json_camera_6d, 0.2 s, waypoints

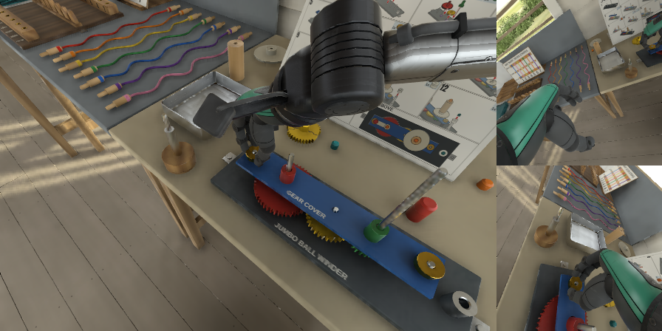R 11 -25 381, 0 61 79, -46 -70 54, 20, tips 19 28 124, 25 63 125, 6 62 125, -10 43 56, -22 42 51. L -443 -129 165, 8 65 75, -44 70 -56, 70, tips 15 -4 124, 24 -89 125, 6 -89 125, -10 -40 66, -22 -39 59. Base. Head 0 34. Camera 356, 0 -61 -79
{"right": {"position": [0.011, -0.025, 0.381], "rotation": [-0.887, 0.368, -0.280, -0.462, -0.700, 0.544], "gripper": 0.020, "thumb": [0.019, 0.028, 0.124], "index": [0.025, 0.063, 0.125], "middle": [0.006, 0.062, 0.125], "ring": [-0.010, 0.043, 0.056], "little": [-0.022, 0.042, 0.051]}, "left": {"position": [-0.443, -0.129, 0.165], "rotation": [0.896, 0.283, -0.344, -0.437, 0.704, -0.560], "gripper": 0.070, "thumb": [0.015, -0.004, 0.124], "index": [0.024, -0.089, 0.125], "middle": [0.006, -0.089, 0.125], "ring": [-0.010, -0.040, 0.066], "little": [-0.022, -0.039, 0.059]}, "base": [0.000, 0.000, 0.000], "head": [0.001, 0.601]}

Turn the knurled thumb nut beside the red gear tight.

{"right": {"position": [0.011, -0.024, 0.381], "rotation": [-0.972, 0.191, -0.138, -0.235, -0.766, 0.598], "gripper": 0.005, "thumb": [0.025, 0.048, 0.118], "index": [0.021, 0.048, 0.120], "middle": [0.006, 0.052, 0.122], "ring": [-0.010, 0.044, 0.055], "little": [-0.021, 0.042, 0.051]}, "left": {"position": [-0.443, -0.129, 0.165], "rotation": [0.896, 0.283, -0.344, -0.437, 0.704, -0.560], "gripper": 0.070, "thumb": [0.015, -0.004, 0.124], "index": [0.024, -0.089, 0.125], "middle": [0.006, -0.090, 0.125], "ring": [-0.010, -0.040, 0.066], "little": [-0.021, -0.040, 0.059]}, "base": [0.000, 0.000, 0.000], "head": [0.000, 0.601]}
